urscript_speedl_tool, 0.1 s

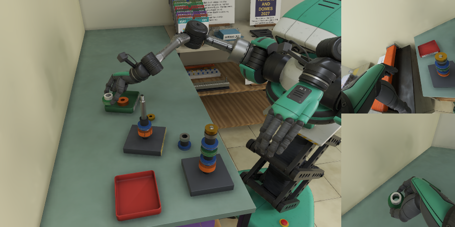R -231 530 820, -51 79 -34, -55 0 84, 27, tips 15 17 124, 16 74 125, 6 45 63, -10 43 56, -22 42 51. L 248 410 465, 0 100 0, 80 0 60, 96, tips 15 12 123, 21 -106 124, 4 -106 125, -13 -107 122, -28 -104 102. Base. Camera 691, 0 59 80, 100 1 0

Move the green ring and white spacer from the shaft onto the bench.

speedl(in_tool([-0.025, 0.151, 0.182, -0.15, -0.03, 0.21]), a=5) # right
rq_move(222) # right
set_thumb([0.000, 0.000, 0.000]) # right
set_index([0.000, 0.000, 0.000]) # right
set_middle([0.000, 0.000, 0.000]) # right
set_ring([0.000, 0.000, 0.000]) # right
set_little([0.000, 0.000, 0.000]) # right
speedl(in_tool([0.000, 0.000, 0.000, 0.00, 0.00, 0.00]), a=5) # left
rq_move(0) # left
set_thumb([0.000, 0.000, 0.000]) # left
set_index([0.000, 0.000, 0.000]) # left
set_middle([0.000, 0.000, 0.000]) # left
set_ring([0.000, 0.000, 0.000]) # left
set_little([0.000, 0.000, 0.000]) # left
set_base([0.000, 0.000, 0.00])
